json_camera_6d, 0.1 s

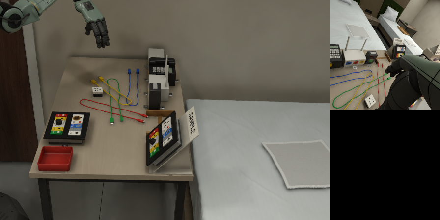R -298 -317 1814, -2 82 58, 66 44 -60, 115, tips 19 -13 148, 27 125 149, 5 126 150, -16 126 145. Base. Camera 1013, 6 -83 -55
{"arm": {"position": [-0.298, -0.317, 1.814], "rotation": [0.748, -0.369, 0.552, 0.664, 0.441, -0.604], "gripper": 0.115, "thumb": [0.019, -0.013, 0.148], "index": [0.027, 0.125, 0.149], "middle": [0.005, 0.126, 0.150], "ring": [-0.016, 0.126, 0.145]}, "base": [0.000, 0.000, 0.000]}

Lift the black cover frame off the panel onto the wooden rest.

{"arm": {"position": [-0.295, -0.314, 1.812], "rotation": [0.748, -0.368, 0.553, 0.663, 0.447, -0.600], "gripper": 0.115, "thumb": [0.019, -0.013, 0.148], "index": [0.027, 0.125, 0.149], "middle": [0.005, 0.126, 0.150], "ring": [-0.016, 0.126, 0.145]}, "base": [0.020, -0.001, -0.073]}
